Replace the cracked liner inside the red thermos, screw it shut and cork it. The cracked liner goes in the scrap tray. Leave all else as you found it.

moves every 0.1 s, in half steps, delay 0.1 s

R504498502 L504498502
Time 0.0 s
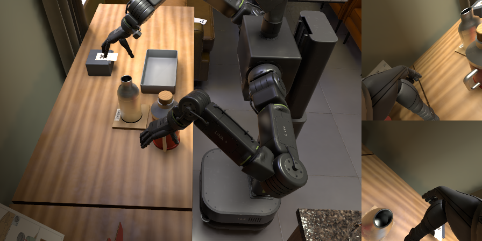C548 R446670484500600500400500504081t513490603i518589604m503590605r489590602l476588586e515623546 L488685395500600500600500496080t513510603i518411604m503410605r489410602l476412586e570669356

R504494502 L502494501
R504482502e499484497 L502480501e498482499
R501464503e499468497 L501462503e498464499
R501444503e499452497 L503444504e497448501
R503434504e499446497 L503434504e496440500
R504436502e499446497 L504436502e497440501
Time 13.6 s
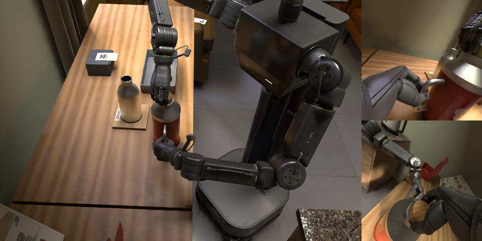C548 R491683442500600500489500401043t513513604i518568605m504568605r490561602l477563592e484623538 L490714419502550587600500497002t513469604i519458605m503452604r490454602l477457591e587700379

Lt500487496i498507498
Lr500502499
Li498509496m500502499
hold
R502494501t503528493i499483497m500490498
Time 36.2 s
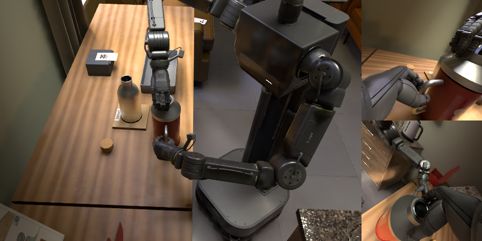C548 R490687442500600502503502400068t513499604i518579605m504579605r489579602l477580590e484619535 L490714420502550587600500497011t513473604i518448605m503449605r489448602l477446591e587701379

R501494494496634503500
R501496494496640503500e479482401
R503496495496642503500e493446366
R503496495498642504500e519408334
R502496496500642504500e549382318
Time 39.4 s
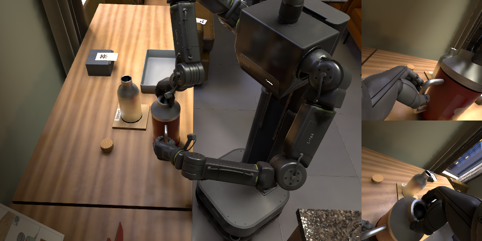C548 R491687441500600500428500570048t513512605i518573605m502572605r489566602l477568592e505591477 L491714420502550587600500497011t513473604i518448605m503449605r489448602l477446591e587701379

R500504504501358498500e448508597
R500506504501354498500e434524619 Lt500500501
R500506504498354499500e418558649
R503506504498354499500t503542483r500494499e408596678
R501506503498354499500e417630696
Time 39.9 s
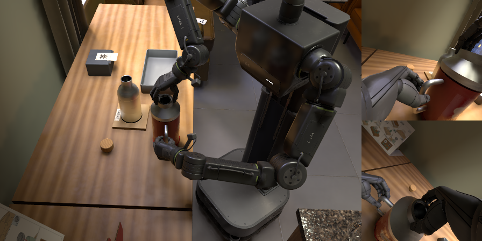C548 R491687441500600501402501479048t513512605i518573605m503572605r489566602l477567592e495592496 L491714420502550587600500497012t513473605i518448605m503449605r489448602l477446591e587701380

R500506504498354499500e440646694
R500506504500354500500e466644665 Lt500500499
R498506504500360500500r501497500e487616621
R499506502498368499500 Lt500499499
R497506501496374498500e497560541
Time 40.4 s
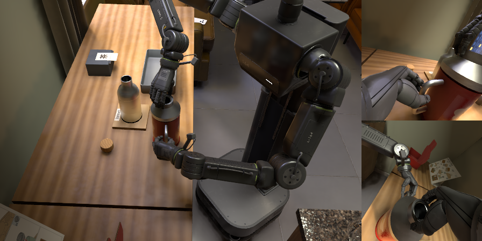C548 R491686442500600502465502406048t512512604i518572605m503572605r489565602l477567592e484617531 L490714420502550587600500498012t513474604i518448605m503449605r489448602l477446591e587701380

R496506498496376498500e487568511
R496506498497374496500
R499506497499368497500
R500506496499360497500
R502504496499356497500e470528401
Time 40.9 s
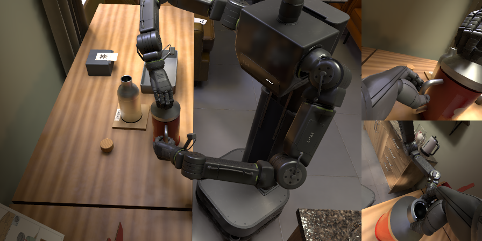C548 R490686442498600501550502413048t513512604i518572605m503572605r489564602l477567592e482629534 L490714420502550587600500498012t513473604i518448605m503449605r489448602l477446591e587701380

R502504496500356496500r500499500e474512385
R503504495500370496500e483488385
R505504496501392498500e493470397
R504496497501430498500e500462426
R504490500 Lt500499500
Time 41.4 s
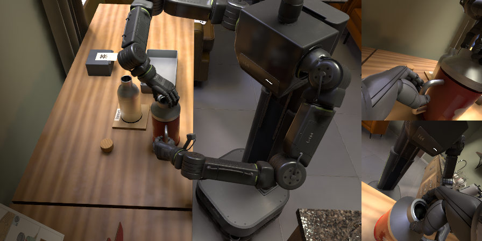C548 R490686441500600499599500485048t514512604i518572605m503572605r489564602l477567592e477630515 L490714420502550587600500497012t513474604i518448605m503449605r489448602l477446591e587701380

R504488500502486501500
hold
hold
R502498501500500500500r501497499
hold
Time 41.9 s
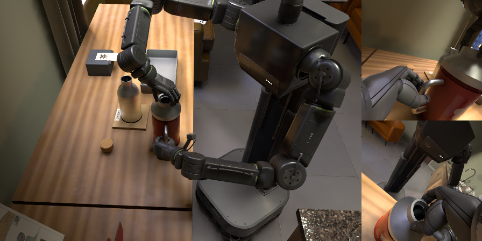C548 R490685441499600500600501495048t512512604i518572605m503572605r489565602l477567592e478626510 L490714420502550587600500497012t513473604i518448605m503449605r489448602l477446591e587701379

hold
R502486501
R504470502e505476498
R504444502500504500500e512454499
R504422502500510500500e519432503
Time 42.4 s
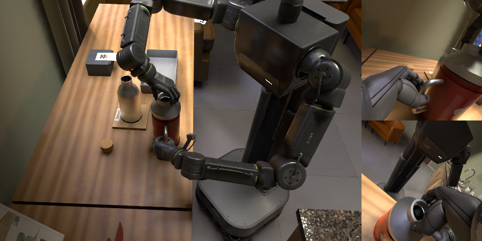C548 R490683441500600500600500495048t512512604i518572605m503572605r490565602l477567592e478625511 L490714420502550587600500497012t513473604i518448605m503449605r489448602l477446591e587701379

R503404511500516500500e526422516
R503398524500518500500e531418532
R504422554500522500500e530440563
R504454583500524500500e526472593
R507494612500526500500e526504624
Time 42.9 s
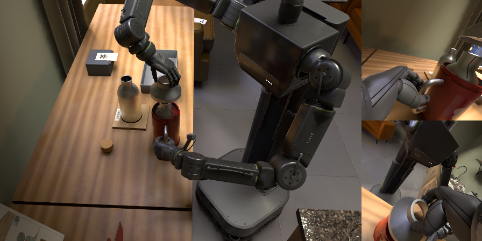C548 R490665446500600500599500483048t512512604i518572605m503572605r490565602l477567592e483610516 L490714420502550587600500497012t513473604i518448605m503449605r489448602l477446591e587701379

R508522628500530500500
R510552629501532498500
R512576621501536498500e534590639
R509598604501536498500e536604622
R508614590502536501500e539610603
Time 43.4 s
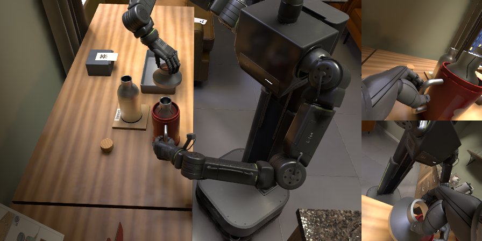C548 R491673470500600499593500462048t512512604i518572605m503572605r490565602l477567592e489617544 L490714420502550587600500497012t513473604i518448605m503449605r489448602l477446591e587701379

R507624573502536501500e542604585
R508632558502536501500e538594565
R506636544502534501500e531574548
R505640534502532501500e524554528
R505640525500528500500e511540513 Le498500499
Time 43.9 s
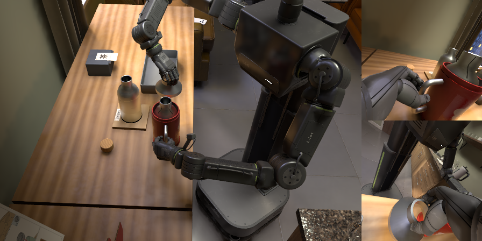C548 R492699484500600500580500440048t512512604i518572605m503572605r490565602l477567592e497638561 L490714420502550587600500497012t513473604i518448605m503449605r489448602l477446591e587701379

R504636518499526502500e501532498
R503620511499520502500e492526489
R502596505499514502500t505542483i498473495m502483496r500496500e488522485
R502568501
R503544499
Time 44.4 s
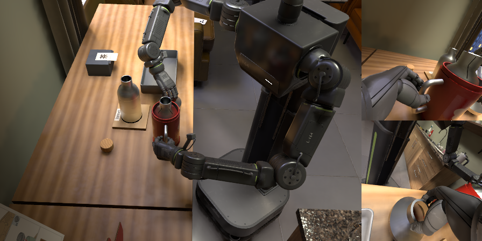C548 R492724487500600500570500429048t513512604i518572605m503572605r489564602l477567592e497644562 L490714420502550587600500497012t513473604i518448605m503449605r489448602l477446591e587701379

R504524500r500501500
hold
hold
Rr501497499
hold
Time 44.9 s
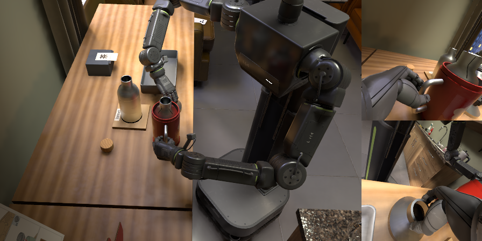C548 R492728487500600500570500428048t514512604i518572605m504572605r489564602l477567592e496646560 L490714420502550587600500497012t513473604i518448605m503449605r489448602l477446591e587701379

hold
Rt501523495i499486499m501491499r500499500
R501498498t500501500i500500501m500500501r500501500
Rt500499500i500501500m500501500r500502500l500501500
R501496498t500499500i500502500m500502500r500503500l500502500
R502488501t500499500i500502500m500502500r500503500l500503500
R503472499t500499500i500502500m500503500r500503500l500503500
R504446497500502500500t500491500i500507500m500508500r500509500l500508499
